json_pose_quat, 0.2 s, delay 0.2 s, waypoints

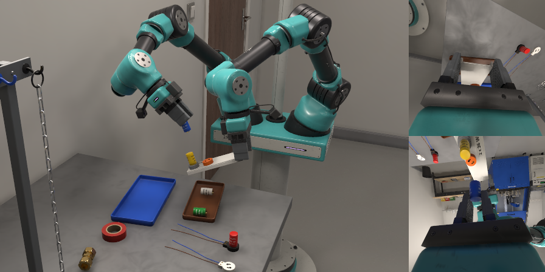R 753 -104 1101, -4 74 -67, -100 -9 -4, 20. L 731 63 1019, 6 22 -97, 98 15 9, 60. Camera 1857 362 1574, -86 -32 -40, -35 94 2
{"right": {"position": [0.753, -0.104, 1.101], "rotation": [0.288, -0.680, 0.610, 0.287], "gripper": 0.020}, "left": {"position": [0.731, 0.063, 1.019], "rotation": [0.052, -0.644, -0.756, -0.104], "gripper": 0.060}}

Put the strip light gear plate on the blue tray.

{"right": {"position": [0.752, -0.068, 1.067], "rotation": [0.286, -0.682, 0.611, 0.283], "gripper": 0.000}, "left": {"position": [0.696, 0.037, 1.031], "rotation": [0.039, -0.504, -0.850, -0.151], "gripper": 0.050}}
